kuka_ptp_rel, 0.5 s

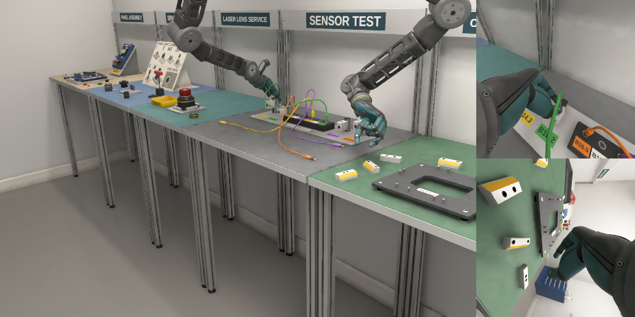R joints 32 40 -111 97 -107 91 -22, 0 -248 97, -79 17 -59, -22 -98 0, 15, tips 15 26 124, 15 68 125, 7 43 74, -10 40 66. L joints 3 31 -30 77 24 -16 59, 522 230 97, 21 -56 -80, -93 -37 1, 1, tips 15 -35 124, 16 -57 126, 7 -45 63, -10 -43 55. Torso joints 674. Base. Camera -1339 -510 539, 84 43 -34, 44 -90 -6

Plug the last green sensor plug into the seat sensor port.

L: PTP_REL {A1 1.21, A2 -0.56, A3 -1.43, A4 -3.12, A5 0.87, A6 1.76, A7 -0.66}
L: GRIP(0.0)
